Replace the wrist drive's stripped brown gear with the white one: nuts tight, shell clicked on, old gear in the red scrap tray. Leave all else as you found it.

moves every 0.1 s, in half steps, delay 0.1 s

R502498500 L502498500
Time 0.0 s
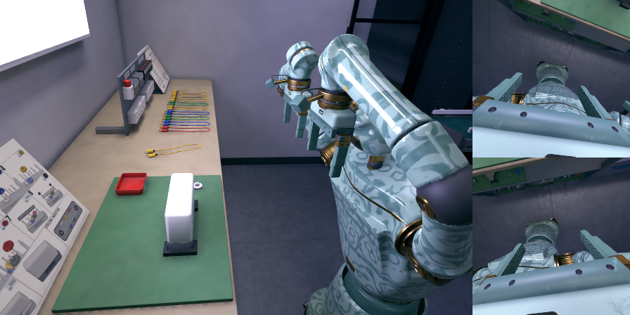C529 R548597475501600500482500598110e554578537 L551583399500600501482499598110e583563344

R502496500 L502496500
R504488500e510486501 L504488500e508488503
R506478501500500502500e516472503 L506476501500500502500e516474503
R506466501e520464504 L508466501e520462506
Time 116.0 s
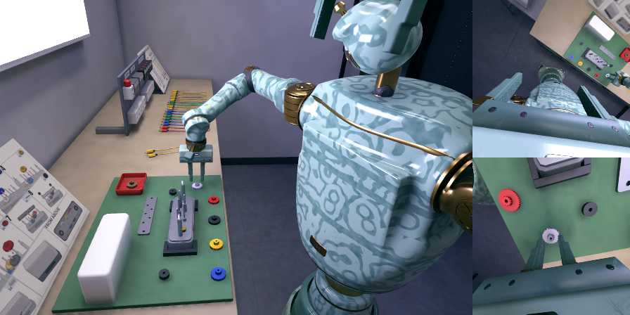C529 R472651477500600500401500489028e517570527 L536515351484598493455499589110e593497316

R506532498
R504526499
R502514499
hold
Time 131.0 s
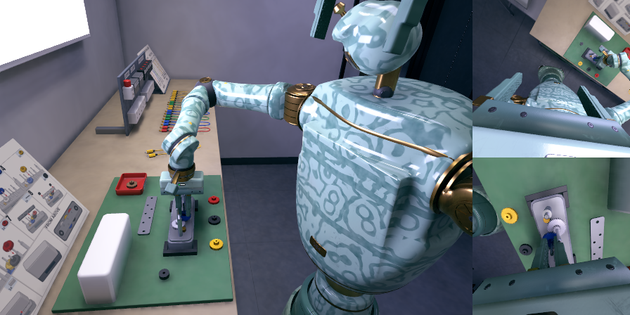C529 R470643420501600500401501489013e479573490 L536515350484598493455499589110e593498316

R500504500
hold
hold
R502502499500500500516
hold
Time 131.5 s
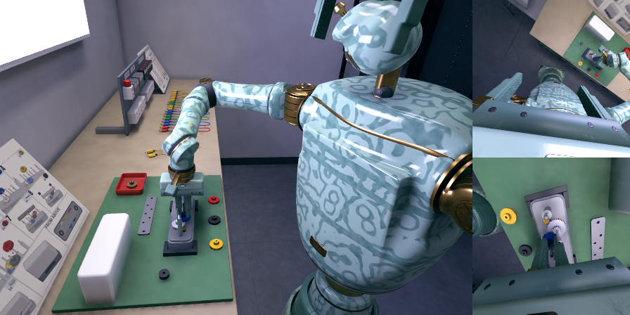C529 R470643420500600500401500489013e479574490 L536515351484598493455499589110e593498316

hold
hold
R500494500
R500480500
R500462500
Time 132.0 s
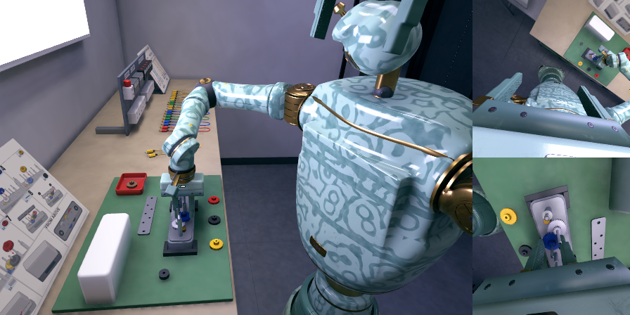C529 R470643420501600500401500489029e479574490 L536515351484598493455499589110e593498316

R500446500
R510440497
R540452481e494474485
R567476465
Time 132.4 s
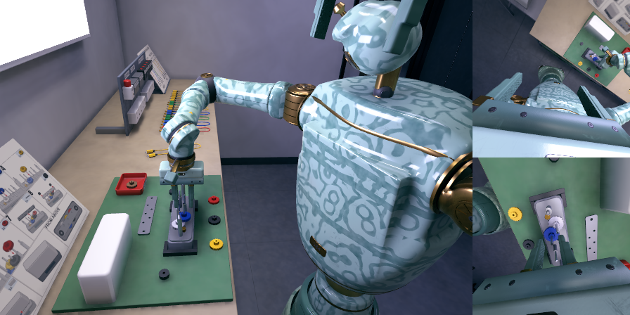C529 R471633419500600500401500489029e480569491 L536515351484598493455499589110e593498316

R578514460
R573552464
R558576470
R547582475
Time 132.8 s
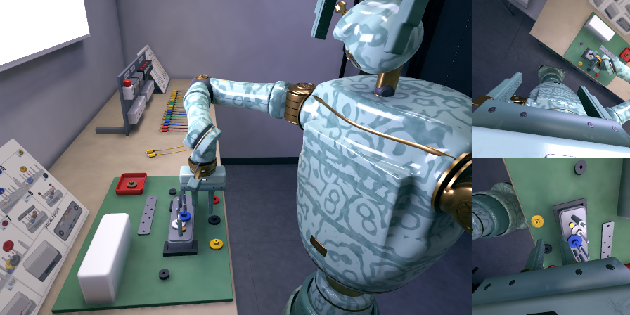C529 R486635411500600500401500489029e476571482 L536515350484598493455499589110e593497316

R537568482
R525548487498500501500
R513524494
R504506499
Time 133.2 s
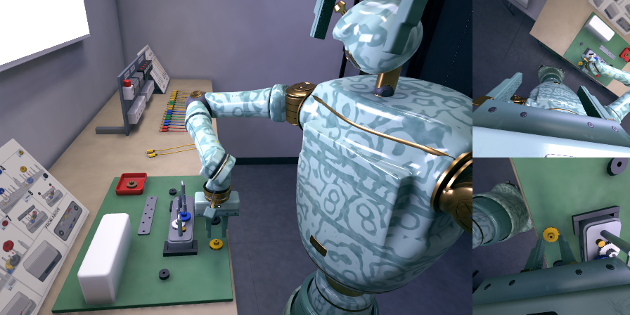C529 R494650407500600500401500489029e475581475 L536515350484598493455499589110e593497316

hold
hold
hold
R501516502
R501532502
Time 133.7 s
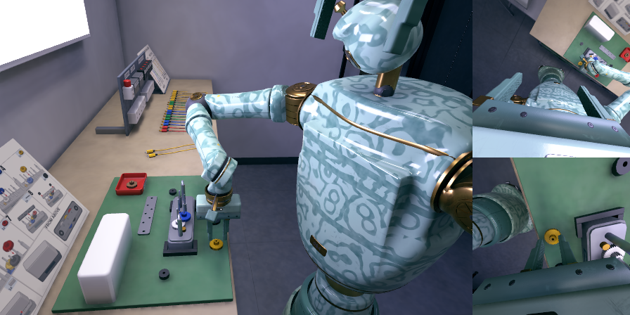C529 R495651407500600500401500489029e475581475 L536515350484598493455499589110e593497316

R501528502
R500514500
hold
hold
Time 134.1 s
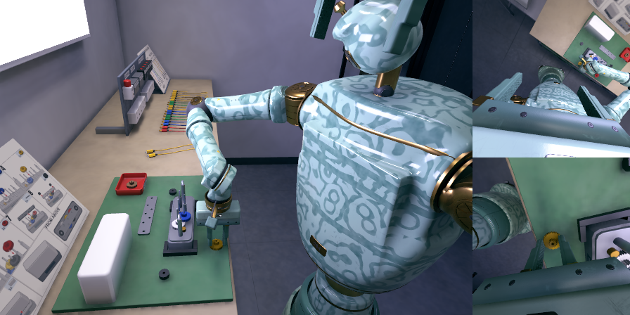C529 R495656407500600500401500489029e476585475 L536515350484598493455499589110e593497316

R500498500500500500479
hold
hold
hold
